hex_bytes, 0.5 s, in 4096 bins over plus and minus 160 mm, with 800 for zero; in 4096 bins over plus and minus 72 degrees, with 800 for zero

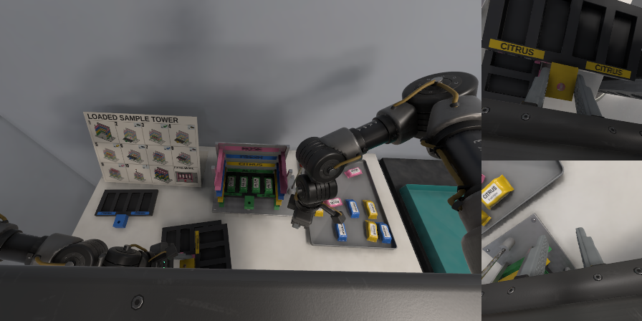R 184 637 207, 3 100 -4, -37 -2 -93, 42. L -161 683 75, 54 83 11, 14 4 -99, 36. Base. Head 1 56. Camera 771, 0 83 56, 100 0 0

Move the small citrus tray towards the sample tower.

A1142DA927F37D2CAE9F3CD87B6CB275E7C28F4D0B800800800800800
